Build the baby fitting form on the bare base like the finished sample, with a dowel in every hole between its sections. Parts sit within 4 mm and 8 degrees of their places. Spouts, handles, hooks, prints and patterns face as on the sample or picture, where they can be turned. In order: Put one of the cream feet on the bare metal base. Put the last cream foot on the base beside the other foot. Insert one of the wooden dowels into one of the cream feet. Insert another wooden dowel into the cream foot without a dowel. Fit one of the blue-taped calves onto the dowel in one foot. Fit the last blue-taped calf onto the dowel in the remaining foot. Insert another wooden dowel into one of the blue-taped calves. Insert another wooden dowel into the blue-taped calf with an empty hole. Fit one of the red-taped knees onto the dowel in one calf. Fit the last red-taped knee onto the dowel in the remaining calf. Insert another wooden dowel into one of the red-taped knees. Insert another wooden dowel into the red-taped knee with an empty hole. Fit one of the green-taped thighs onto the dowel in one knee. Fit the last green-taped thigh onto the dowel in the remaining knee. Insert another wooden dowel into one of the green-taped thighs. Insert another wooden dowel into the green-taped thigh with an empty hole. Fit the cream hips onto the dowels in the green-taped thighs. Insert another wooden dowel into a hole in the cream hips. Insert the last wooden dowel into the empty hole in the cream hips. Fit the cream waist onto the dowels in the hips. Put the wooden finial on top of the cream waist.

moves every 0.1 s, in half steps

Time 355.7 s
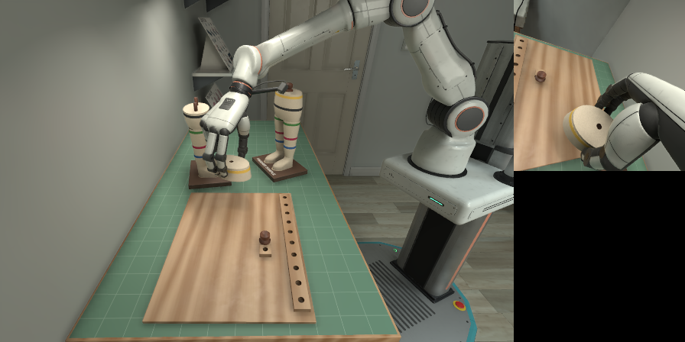C530 R481585422499600497443497418073t521519677i534613678m509613678r485560580l469559572e594486449

R499444508502536502500
R497446510502536500500
R495444510500534500500
R493444511500536500500
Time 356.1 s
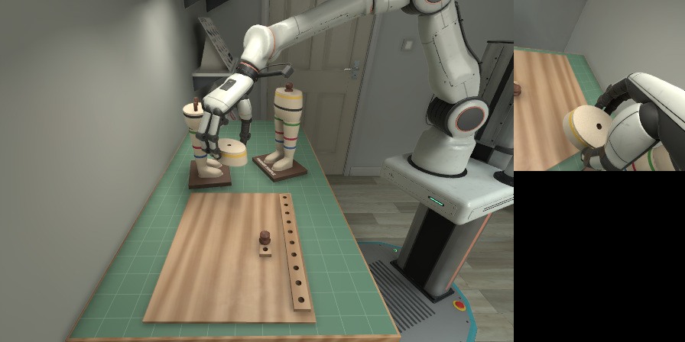C530 R480573425498600498422497437073t521519677i534613678m509613678r485560580l469559572e603480447

R493444513502536502500
R493446515502536502500
R492448517500536500500
R490448519500536500500
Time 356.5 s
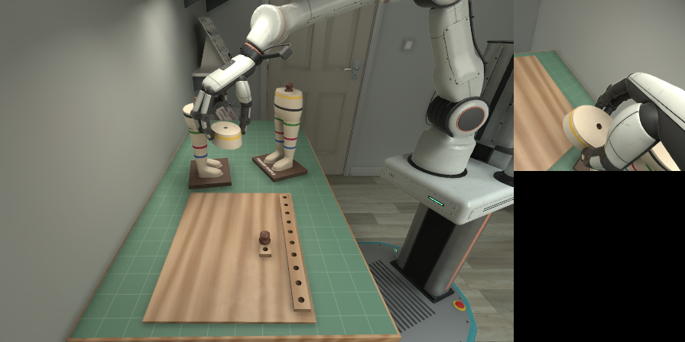C530 R478562428498600498408497462073t521519677i534613678m509613678r485560580l469559572e609476446

R488450521502534500500
R486450523502526500500
R486452527502518500500
R485454529
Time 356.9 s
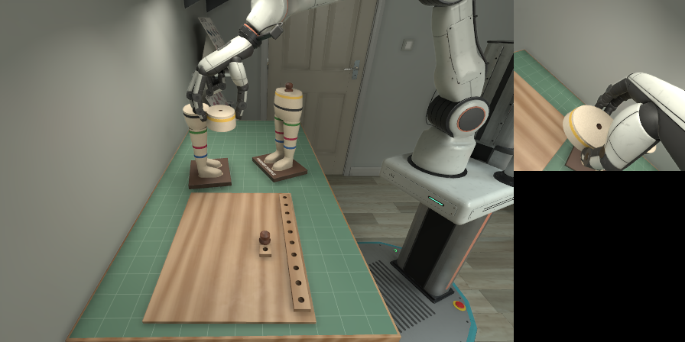C530 R475552433497600499402497482073t521519677i534613678m509613678r485560580l469559572e611475446

R483458531
R483462535
R481462536
R481464536500502502500
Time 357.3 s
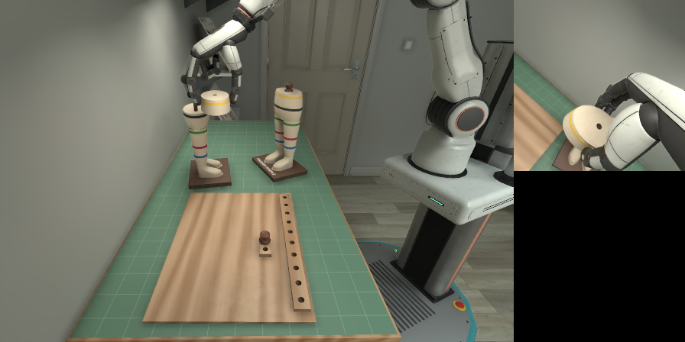C530 R470543441497600500402497482073t521519677i534613678m509613678r485560580l469559572e607477448

R478470538
R476472540
R476476542
R476480542
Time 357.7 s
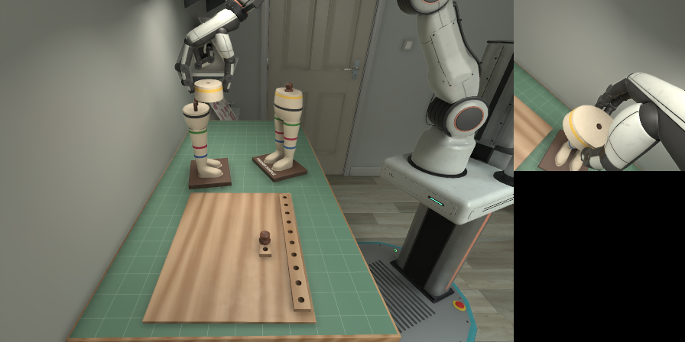C530 R465537449497600499402497483073t521519677i534613678m509613678r485560580l469559572e601481450

R476482544
R476486544500500500500
R474490546
R474494546
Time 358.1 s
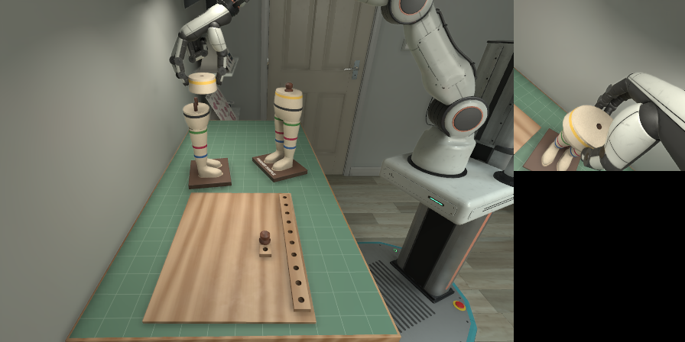C530 R459535459497600499402497483072t521519677i534613678m509613678r485560580l469559572e593487454

R474496544
R478496540
R481498536
R483498531
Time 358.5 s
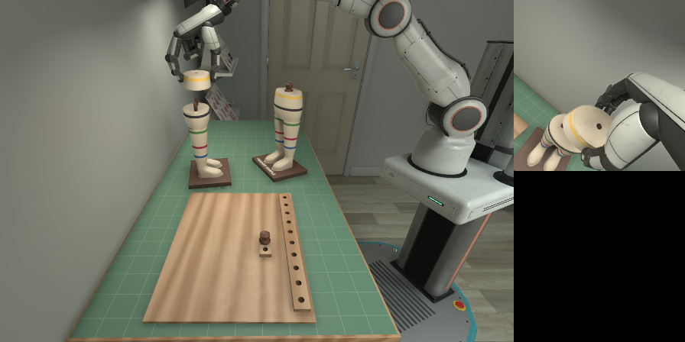C530 R453534469497600499402497483072t521519677i534613678m509613678r485560580l469559572e585495459

R488500521
R493500515
R495498512
R499498506
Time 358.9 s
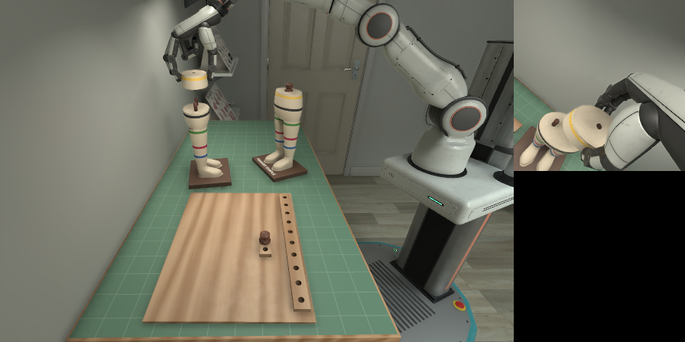C530 R451535473497600499402497483072t521519677i534613678m509613678r485560580l469559572e581500461

hold
hold
Rt503524497r500501499
hold
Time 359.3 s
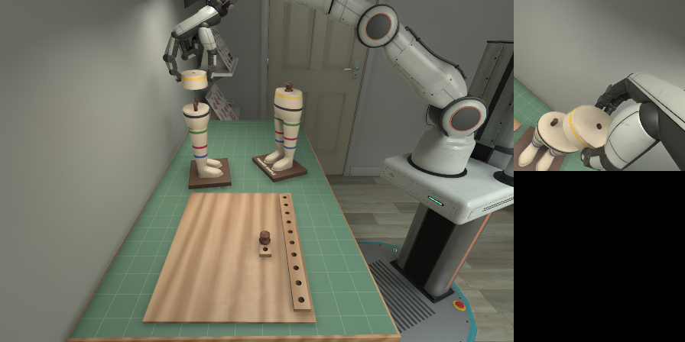C530 R450535473497600499402497483072t521519677i534613678m509613678r485560580l469559572e581500461

hold
R502496498
hold
R504496498
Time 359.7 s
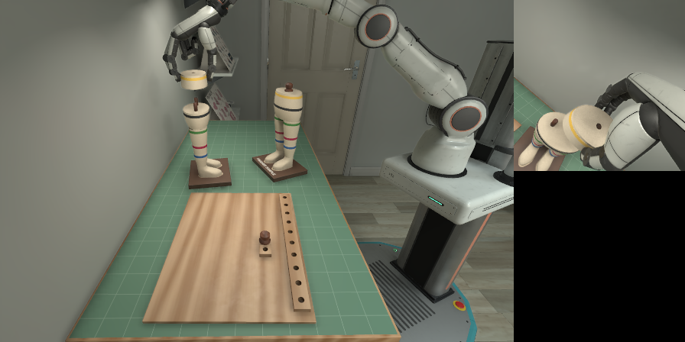C530 R450535473497600499402497483072t522519677i534613678m509613678r486561579l469559572e581500461

R504496498
hold
hold
R505502486t501524497
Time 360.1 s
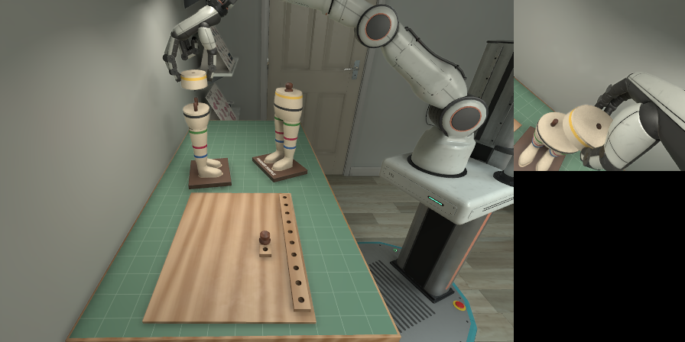C530 R450535473497600499402497483072t522519677i534613678m509613678r486561579l469559572e581500461

R509506471
R510518457
R510528455
R509534467
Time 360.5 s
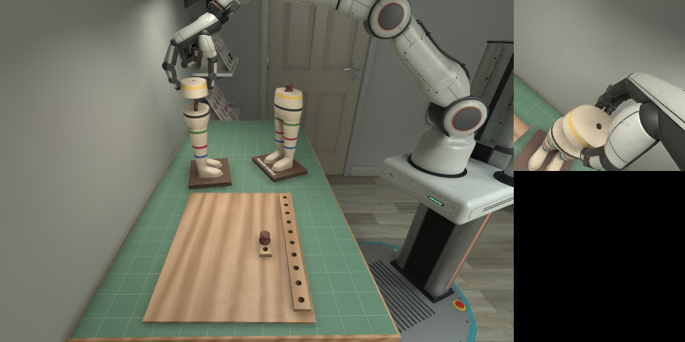C530 R452541464497600499402497483072t522519677i534613678m509613678r486561579l469559572e586494457

R505528486
R504514496
hold
hold
